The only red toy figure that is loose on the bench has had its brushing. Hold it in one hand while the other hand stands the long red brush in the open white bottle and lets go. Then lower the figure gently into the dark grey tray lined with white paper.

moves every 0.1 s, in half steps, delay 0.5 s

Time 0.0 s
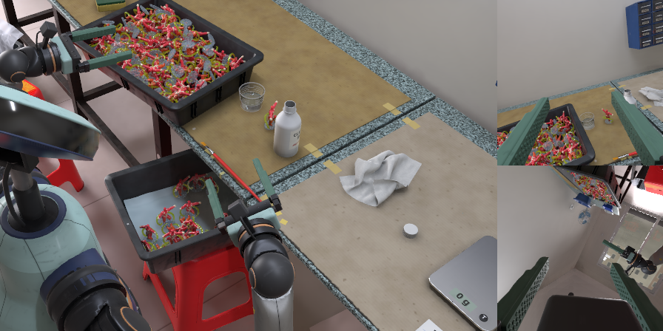C545 R500698450474507596409533473080e515757358 L437699548586507551550513414080e354759515

hold
L513504507498498501500
L533512519492496500500
L554522533486494502500
L574530544482492502500
L585534549480490502500
L585534549480490502500
L580534548480490502500e537446545
L581534550480490502500e563472539
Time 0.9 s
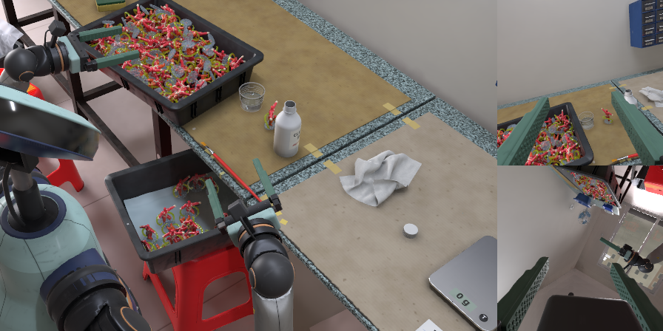C545 R500698450474507596409533473080e515757358 L441701551585510552552510415080e354757516

L581534550480490502500e589500531
L587536550480488502500
L593538548478488503500
L594540546475488501500
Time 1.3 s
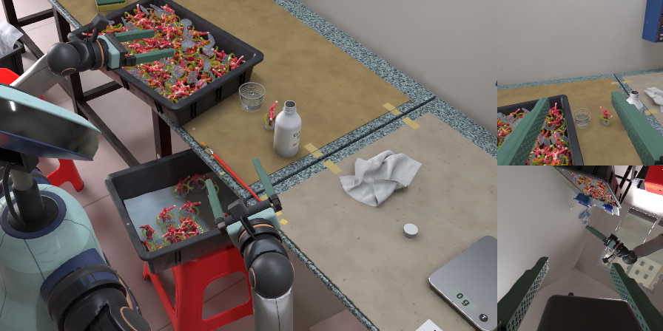C545 R500698450474507596409533473080e515757358 L459708561580520556558498418080e356744525

L592544538473488502465
L588552527470486503500
L577556511468484504500
L563558495466484504500
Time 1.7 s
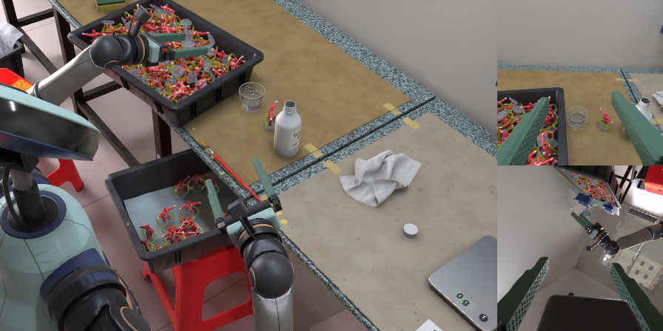C545 R500698450474507596409533473080e515757358 L477716572575531559565488425080e374742532

L552558479466484504500e559486488
L540558467466482504500e538480494
L529556459466482504500e528482495
L524558455466482504500e531492490
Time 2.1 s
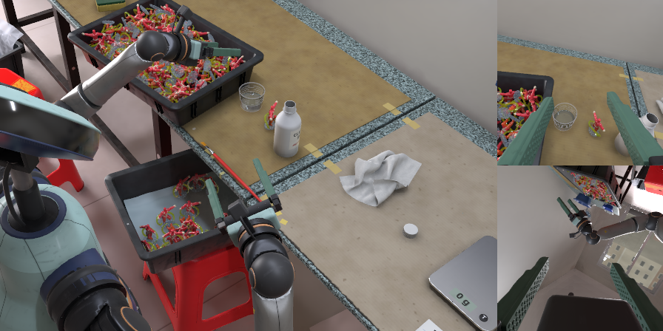C545 R500698450474507596409533473080e515757358 L496726580568545558572474436064e398743532

L526562456468484504500e530496489
L532574469470486503500e529498487
L537580484476488503500
L536576501486494502500
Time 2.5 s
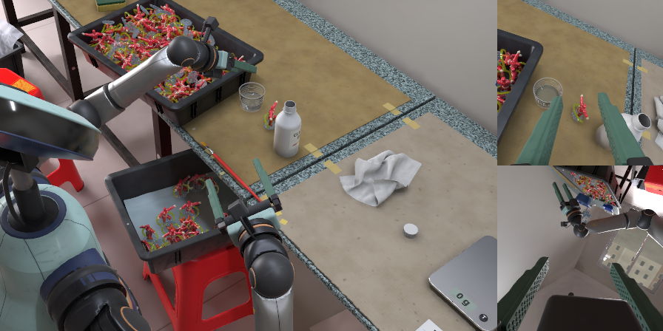C545 R500698450474507596409533473080e515757358 L506739575558561553581463454045e411740530

L533566513494498500500e523502486
L524548516e516492497
L516530512
L507512508500500500500
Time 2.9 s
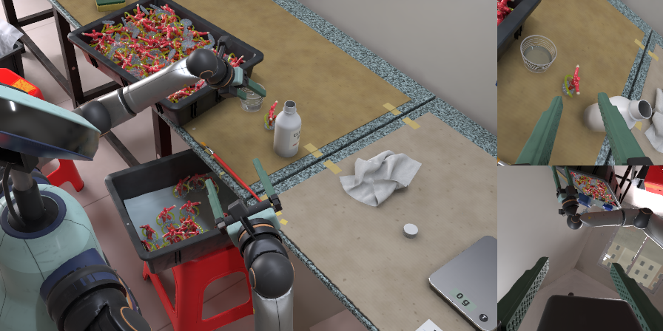C545 R500698450474507596409533473080e515757358 L512753568551574544586457473045e418739527

hold
hold
hold
L505512509500500500481
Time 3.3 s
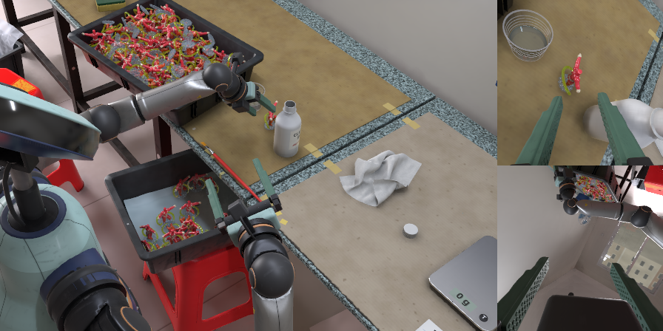C545 R500698450474507596409533473080e515757358 L519766570549577541587456477045e423739524

L511524515499502498500
L515528514
L512524513
L512520511
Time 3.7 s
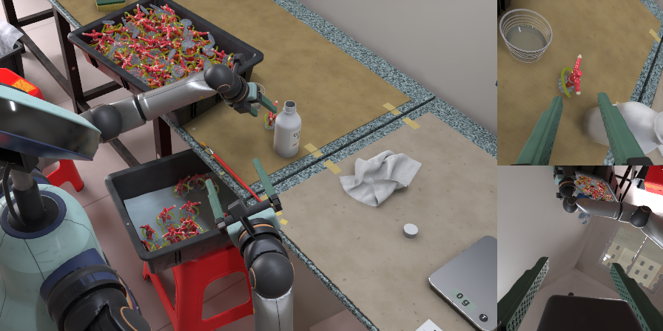C545 R500698450474507596409533473080e515757358 L519767570549577541587456477045e424738524

L509516510
L506508505
L503502501
hold
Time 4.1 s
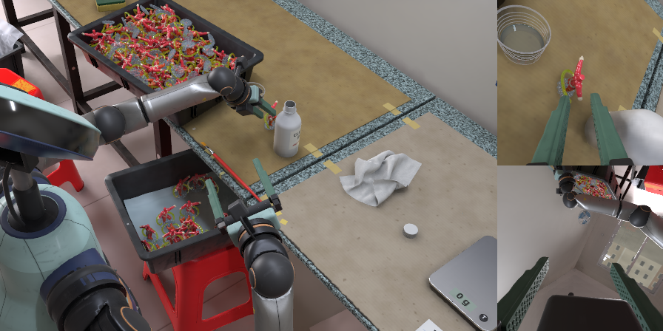C545 R500698450474507596409533473080e515757358 L521772573550577540587456477026e426738523

L500500500500500500474
hold
hold
hold
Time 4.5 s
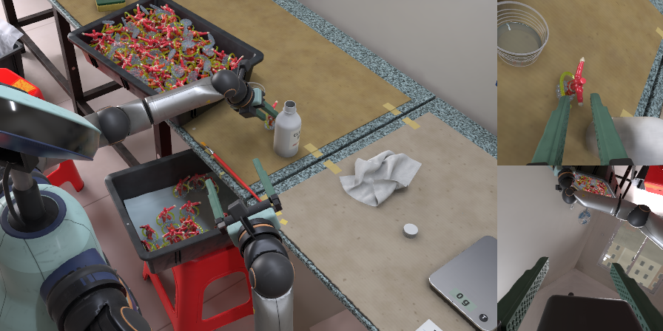C545 R500698450474507596409533473080e515757358 L523774575550577540586455477026e428737521

hold
hold
hold
hold
L500500500500500500518
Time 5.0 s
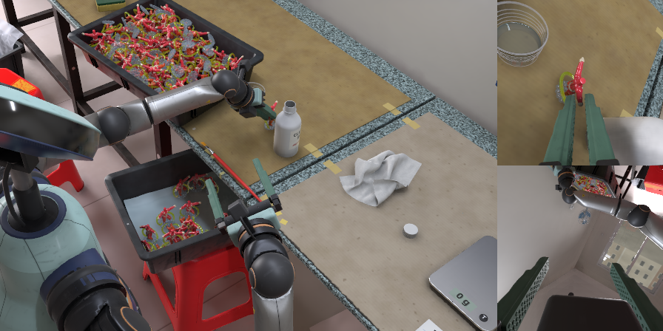C545 R500698450474507596409533473080e515757358 L523774575550576540586455477007e428737521

hold
hold
hold
hold
hold
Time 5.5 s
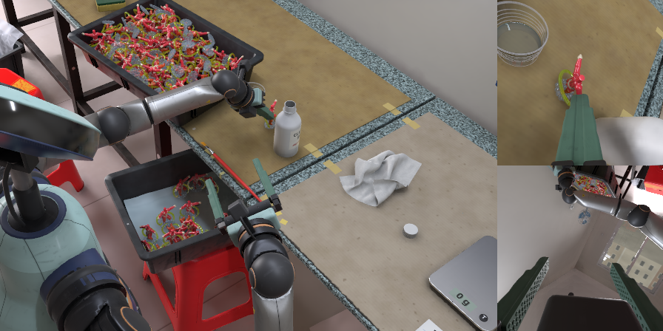C545 R500698450474507596409533473080e515757358 L523774575550576540586455477000e428737521

L501502502
L504506505500498500500
L505508509503496501500
L505508509
L504506505500498500500
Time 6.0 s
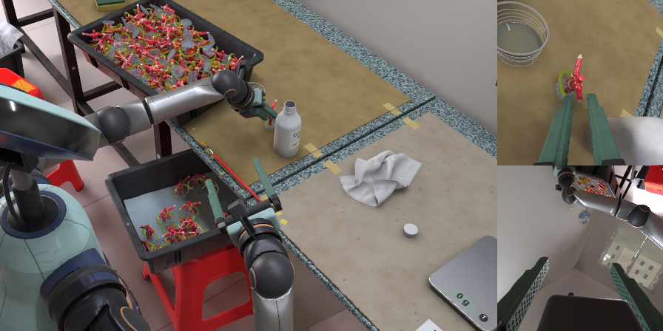C545 R500698450474507596409533473080e515757358 L523774575550576540586455477018e428737521

hold
hold
L498502501500500500482
hold
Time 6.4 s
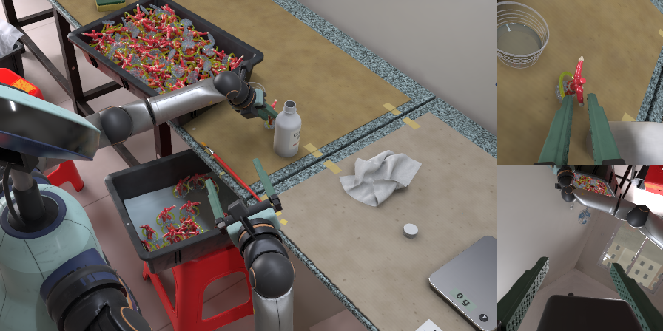C545 R500698450474507596409533473080e515757358 L524775576549576542587456478018e430737521

hold
hold
hold
hold
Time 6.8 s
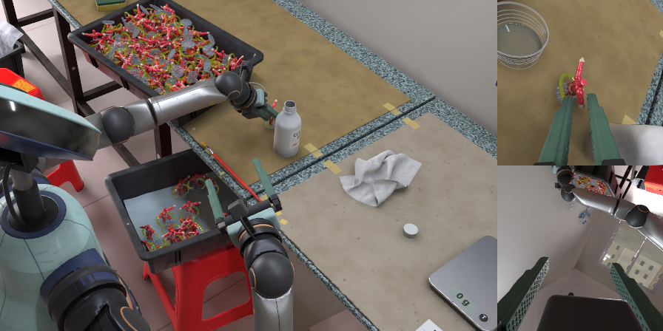C545 R500698450474507596410533473080e515757358 L524776576549576542587456478018e431736520

R503518518493498498460 L497480497
R508536537484498497500 L492458494
R513552555476496497500 L489440491500498500500
R515566567470496497500 L484430488500494500500
R517574574467496494500 L476416484500492500500
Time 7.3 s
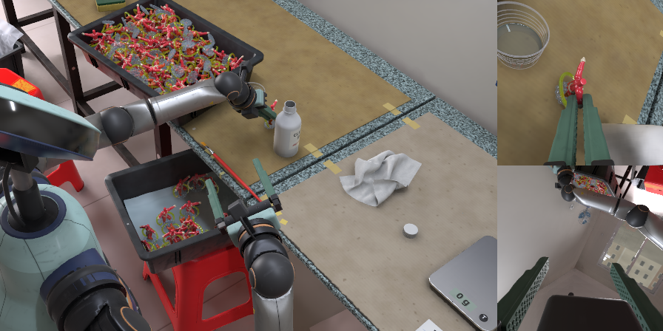C545 R500698450474507596409533473080e515757358 L524776577549576542587456478007e431736520

R518576576465494494500 L465408482500490500500
R518576576465494494500 L450410476498488501500
R520578576465496494500 L439416473498484501500
R520576576465496494500 L432424471498482501500e466476525
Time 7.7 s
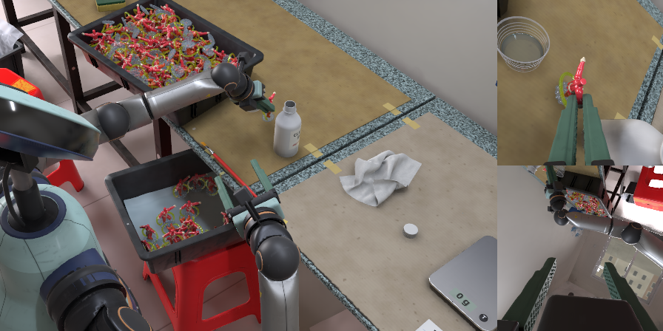C545 R501705457472517594411531468061e517754361 L522768575549576542587456479007e428735522

R520576576465496494500 L427426468501482502500e457462530
R518574576466496492500 L425430469501482502500e455448531
R518574576464494492500 L425430467498480501500e454442527
R520574576465494494500 L423430468496480501500e455434523
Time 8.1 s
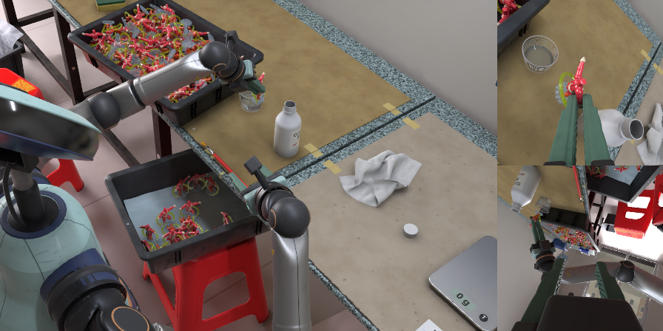C545 R505723476469545584414524455040e522748374 L513747570545576546589456487007e424731527

R519576574467496494500 L423430468498482501500
R516576570468496493500 L425430467498482501500
R512578565473498494500 L427432468498482501500e452410507
R505576551480498496500 L435438472499484503500e447402504
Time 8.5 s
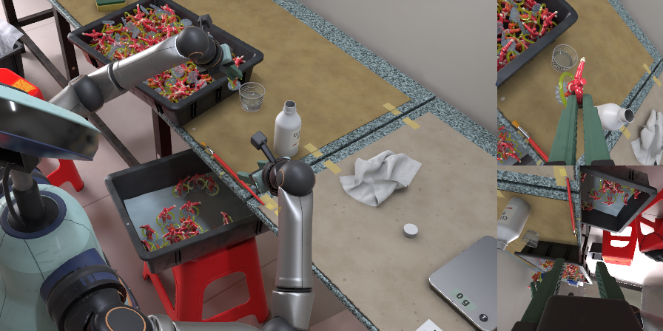C545 R509740492468566568417515446040e522742391 L498732564538576553590456498007e415724533

R499572538489500497500 L440448477498486501500e461432497
R497572530495500497500 L460464481498490501500e475454495
R492568521497500499500 L473474488498492501500e479462494
R492552513 L486486494
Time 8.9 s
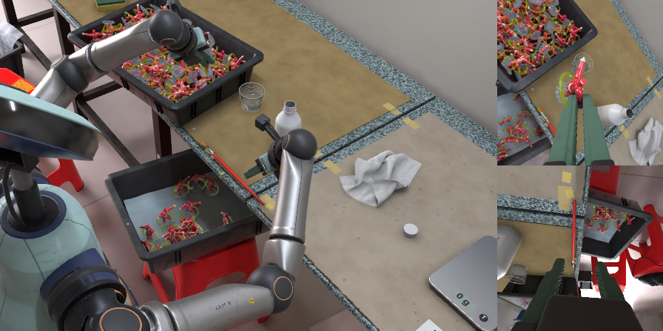C545 R513756508469582547420504440040e517733411 L481716556531576557589456511007e407713536

R495538510
R497520505
hold
hold
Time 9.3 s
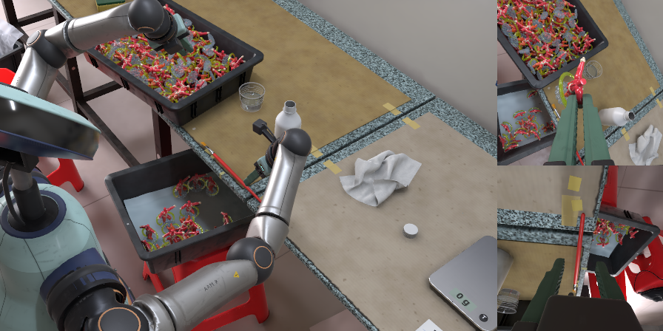C545 R512772515470587540421500439040e508730424 L470706552525576559588456519007e397697536

hold
R500500500500500500484
R501504502
R499508503
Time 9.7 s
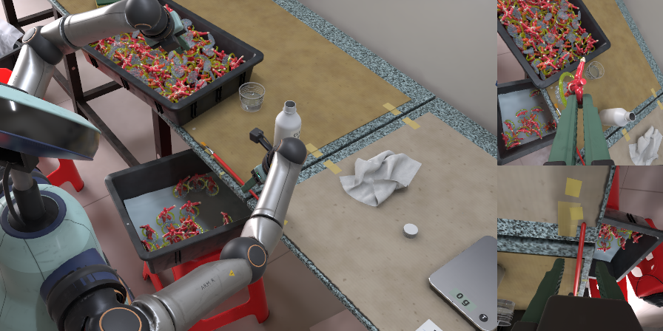C545 R511779517470587540420500439040e505732426 L469705552524577559588456521007e396695536

R497510505
R497512505
R499510503
R499510503
R499512503
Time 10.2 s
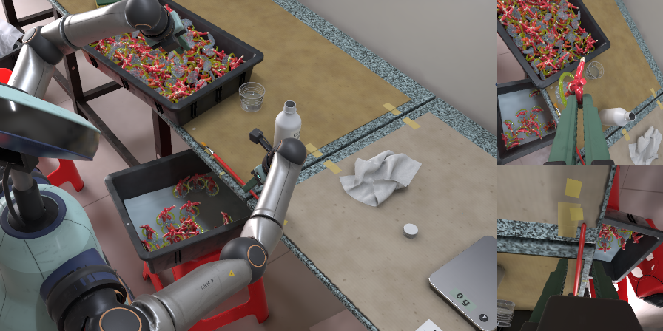C545 R511780517470587540420500439027e505732426 L469705551524577559588456521007e396695536

R499512503
R499510503
R499508503
R500508500
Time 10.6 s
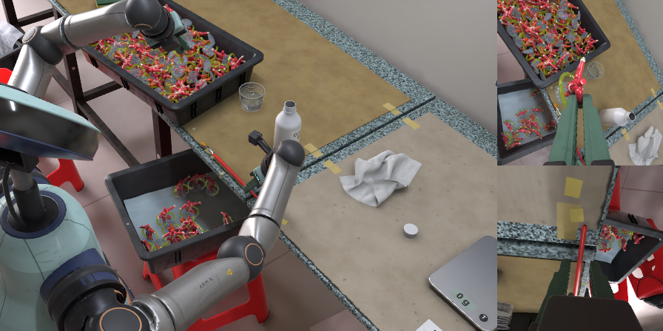C545 R511782518470587540420500439024e503732427 L469705551524577559588456521007e396695536

R500508500
R500508500
R500508500
R502510499
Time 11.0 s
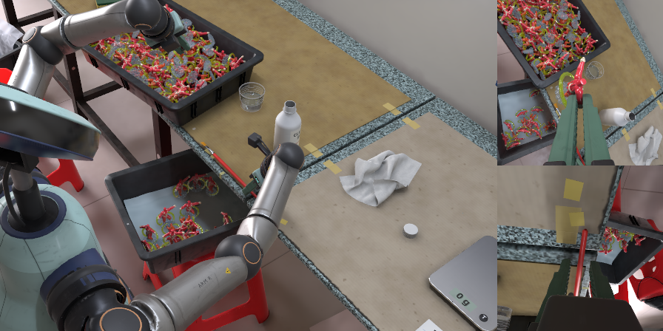C545 R510784518470587540421500439024e502733428 L469705551524577559588456521007e396695536

R500508500
R500500500
hold
hold
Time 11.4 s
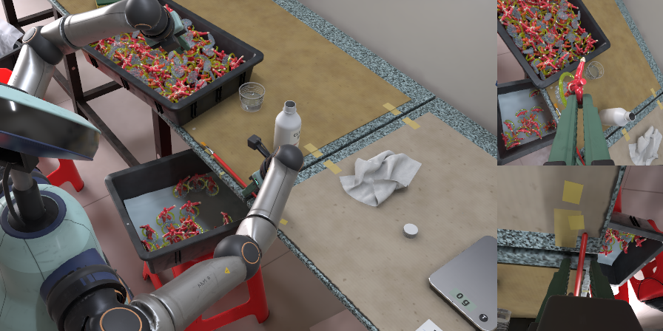C545 R510786518470587540420500439024e502733428 L469705551524577559588456521007e396695536

hold
hold
hold
R500500500500500500476
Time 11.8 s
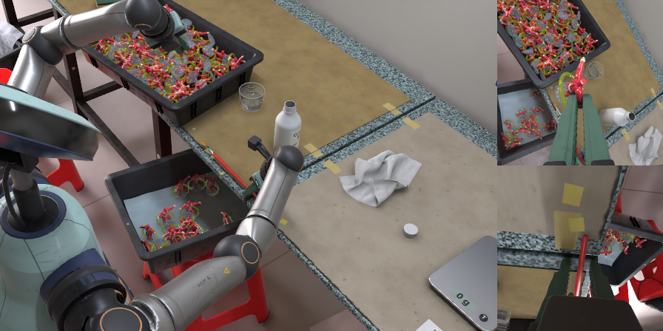C545 R510786518470587540421500439024e502733428 L469705552524577559588456521007e396695536

hold
hold
hold
hold
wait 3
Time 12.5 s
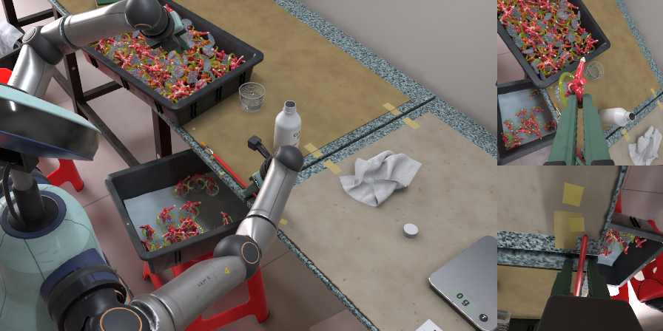C545 R510786518470587540420500439013e502733428 L469705552524577559588456521007e396695536

R503482501
R505464503
R507450502501498497500
R509444503502494493500
R514426506501488483500
R515410508503482476500
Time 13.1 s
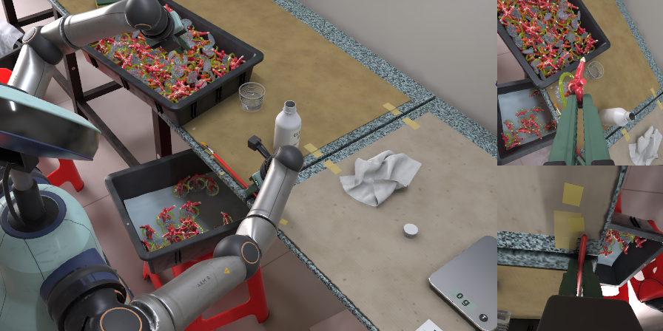C545 R510786518470587540420500439006e502733428 L469705551524577559588456521007e396695536

R514414510504478472500
R514428512503478470500
R511440513505478469500
R511448513505478469500
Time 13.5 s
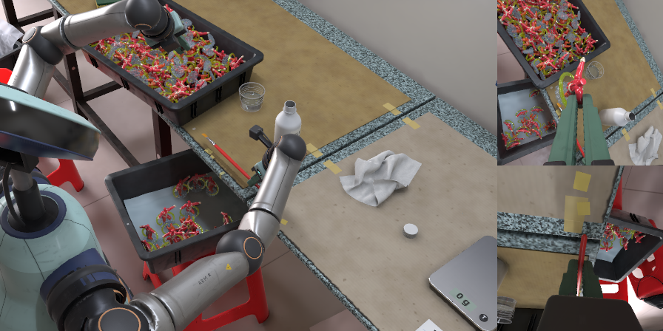C545 R512777519471587540422503438006e503728428 L469705551524577559588456521007e396695536

R511452513505478469500
R509452514503478470500
R511452515503478470500
R511450515505478469500
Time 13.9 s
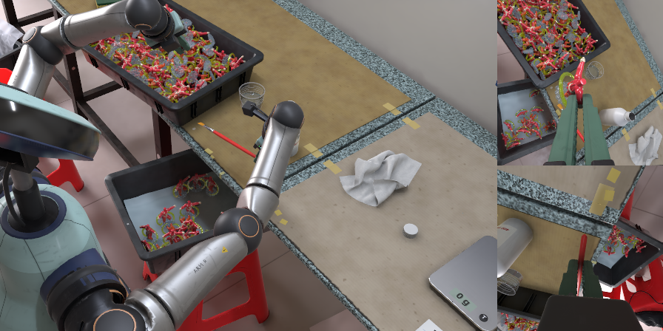C545 R515761521481590538432516429006e501716432 L469705551524577559588456521007e396695536

R511452515505478469500
R513450515505478469500
R509450514505478469500
R509450516505478469500
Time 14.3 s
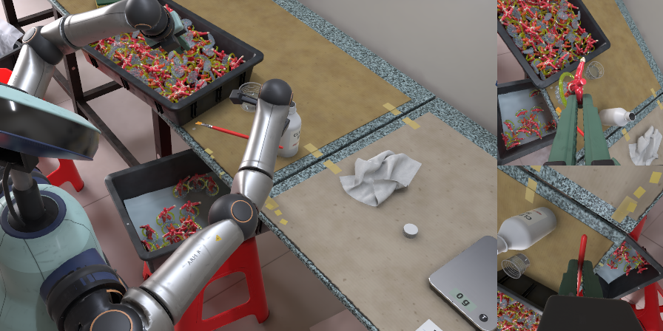C545 R517748524498592540453534419006e499709433 L469705551524577559588456521007e396695536

R511450515503478470500
R509450516503478470500
R509448516505478469500
R509450516505478469500
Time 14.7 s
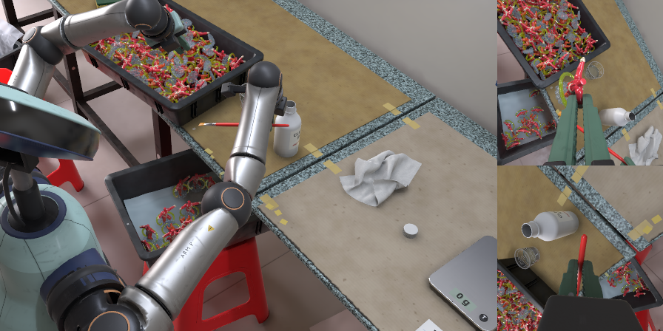C545 R520737527512589543477545414006e496703434 L469705551524577559588456521007e396695536

R509448516505478469500
R509448516505478469500
R509448516505478469500
R507450517505478469500
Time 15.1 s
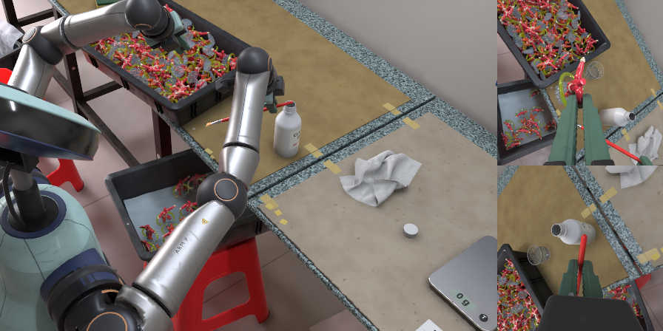C545 R522726530525584549502550413006e494698434 L469705552524577559588456521007e396695536

R507448517505476469500
R507448517503478470500
R507448517503478470500
R505446517505478469500
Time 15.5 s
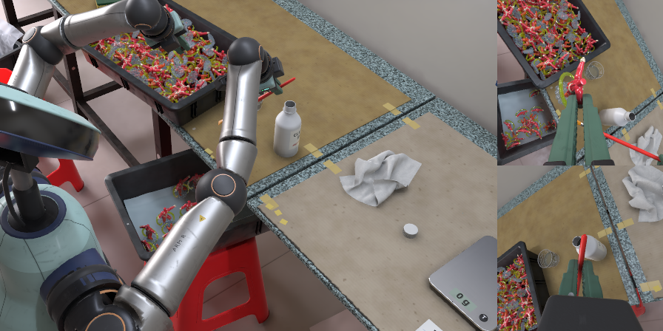C545 R524715534534575556528549418006e494695433 L469705552524577559588456521007e396695536

R507448515505478469500
R507448517505478469500
R505454517505478469500
R505464515505478469500
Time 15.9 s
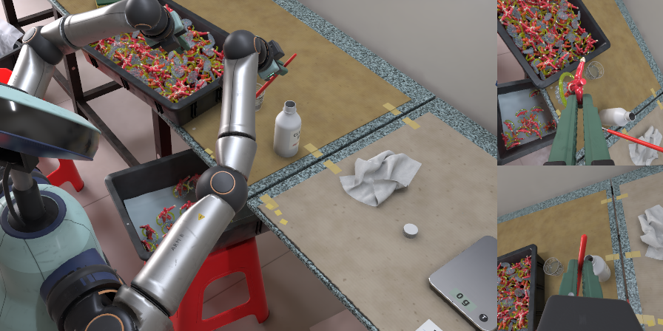C545 R526703537540565565552542426006e494691432 L469705551524577559588456521007e396695536

R509480514505478469500
R507494515504478472500e526522490
R506504513504480474500
R505506509504482478500
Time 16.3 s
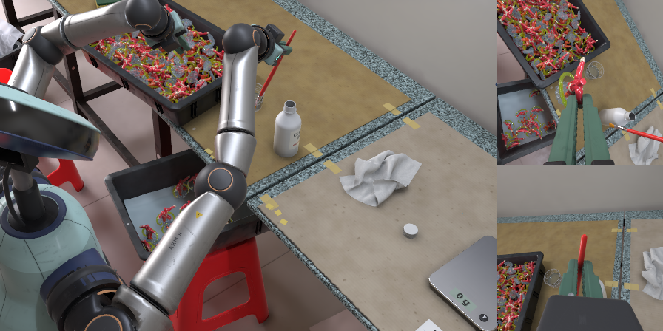C545 R527692541542553573572529437006e494689431 L469705551524577559588456521007e396695536

R506506506503488484500
R502506506501492489500
R499504503500496494500
hold
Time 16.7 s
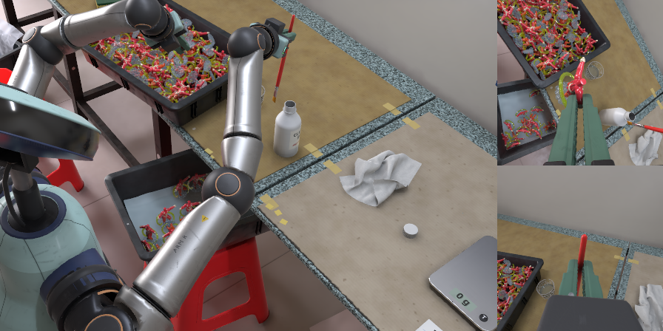C545 R528687544540541582586512451006e498690429 L469705551524577559588456520007e396695536

hold
R507510508
R511520513500498500500
R507528515
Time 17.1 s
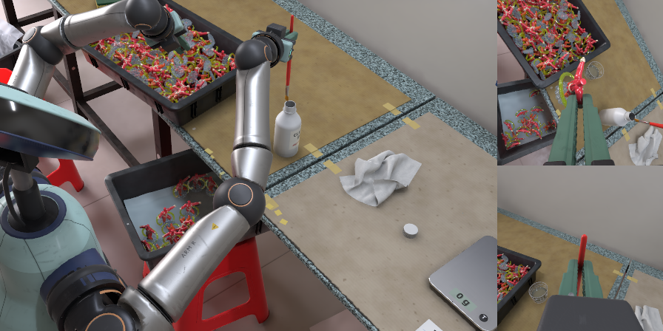C545 R529688546537535586592501460006e502694428 L469705552524577559588456521007e396695536

R505528509500500500500
R504530507
R502532508498500501500
R502534508
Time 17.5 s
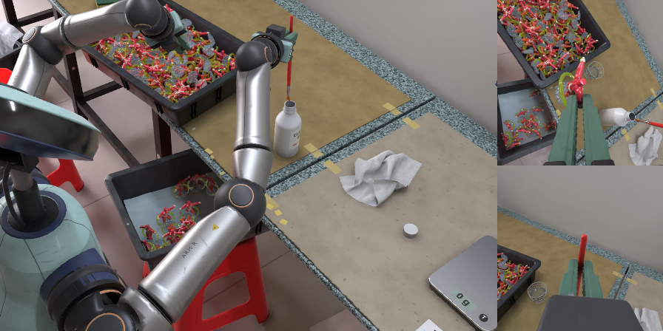C545 R530689546537534586592500461006e502695428 L469705551524577559588456521007e396695536

R502538508
R503550510498500501500
R506562511
R504570513497500503500
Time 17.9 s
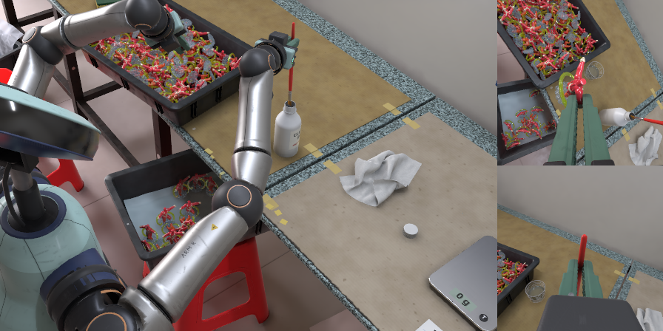C545 R531695549536534587592500461006e501698429 L469705551524577559588456521007e396695536

R504572513
R504572513498500501500
R506570511498500501500
R503558510496500501500
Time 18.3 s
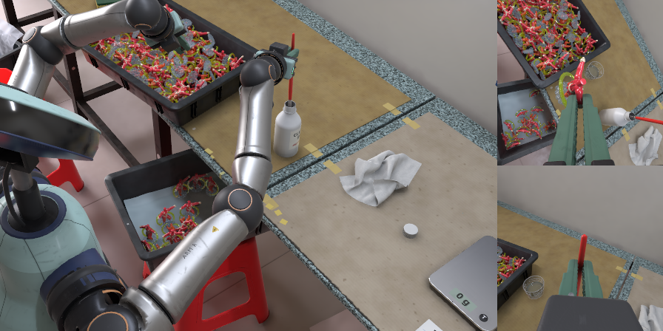C545 R532704550536535586592500461006e501702430 L469705551524577559588456521007e396695536

R502544508
R501532504
R501522502
R503512501
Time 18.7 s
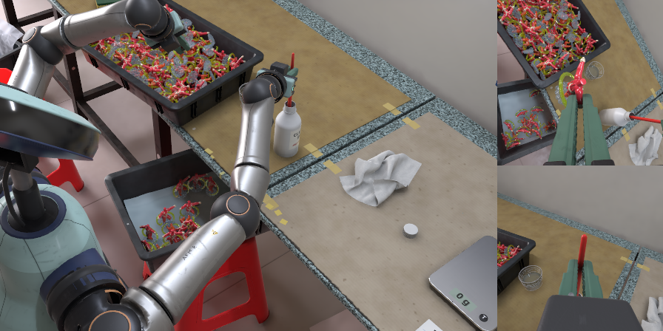C545 R533718553536537586592501461006e500709432 L469705551524577559588456521007e396695536

hold
hold
hold
R500498500500500500528
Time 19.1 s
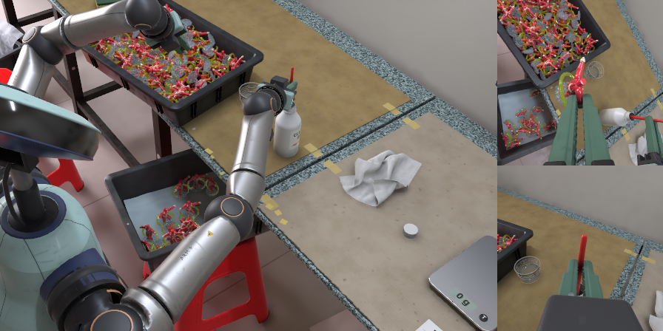C545 R533730555535539585592500461006e498713434 L469705552524577559588456521007e396695536

hold
hold
hold
hold
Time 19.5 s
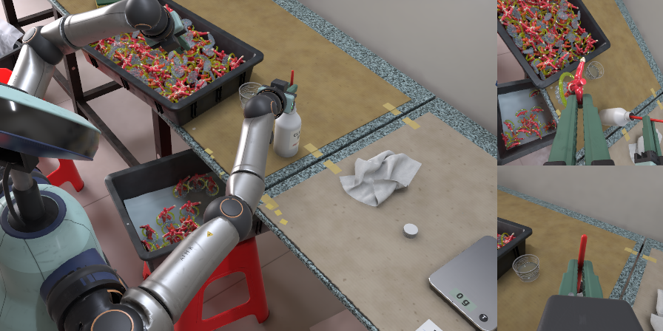C545 R534732555535539585592500461006e497714435 L469705551524577559588456521007e396695536

hold
R495496491
R488490476
R486484461e559504454
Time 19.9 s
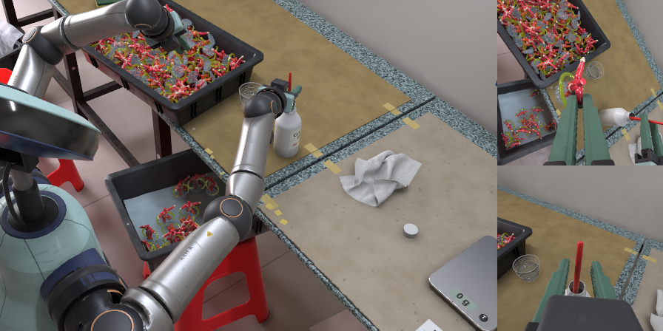C545 R534731555535539585592500461027e497714435 L469705551524577559588456521007e396695536

R481482452e558504450
R476484443e557502447
R472484431e555502441
R470486424e552502438
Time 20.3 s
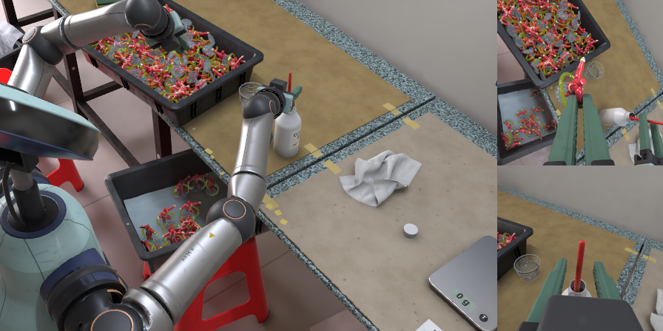C545 R533731554536539585592500461034e499714434 L469705552524577559588456521007e396695536

R467490420498500501500e544502440
R468490426e535502445
R473492435
R480494450
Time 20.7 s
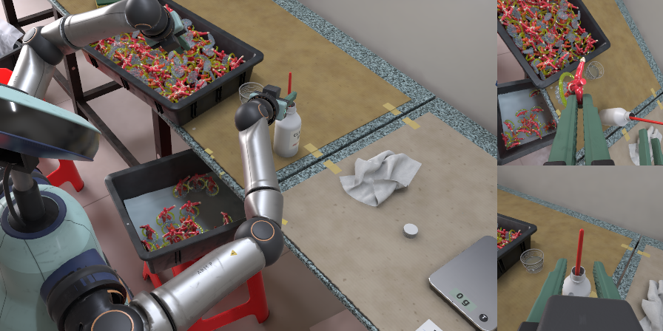C545 R528727543536539585592500461034e511714423 L469705552524577559588456521007e396695536

R484496463
R489498478
hold
hold
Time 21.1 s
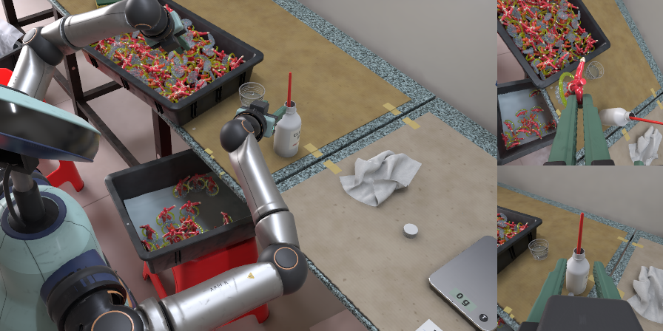C545 R522724527536539585592500461034e521715410 L469705551524577559588456521007e396695536

hold
hold
L490522501497492499500e486496502
L478546503494484500500e472498505
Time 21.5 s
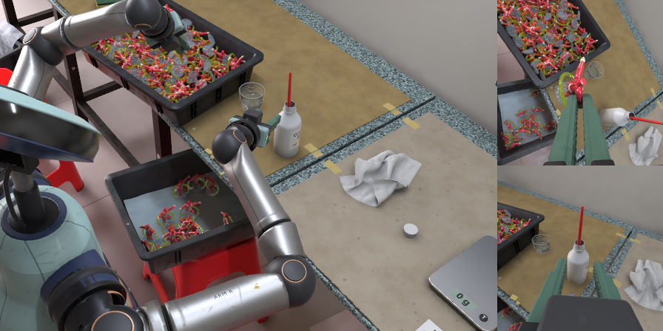C545 R519724520536539585592500461034e524715404 L469705551524577559588456520007e396695536

R500500500 L465572503491476499500e464502505
L457590503487468500500e459504504
L451598505485464498500e461504502
L453598504485464498500e466516504
L453600502487466498500e473532506
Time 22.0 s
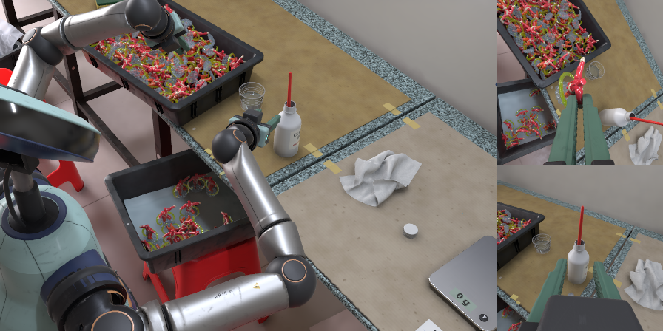C545 R519723520536539585592500461034e524714404 L469707552523577559587456523007e395695536

L451600503487466500500e475534506
L451600503485464500500
L453600502485464498500
L453600502487464498500
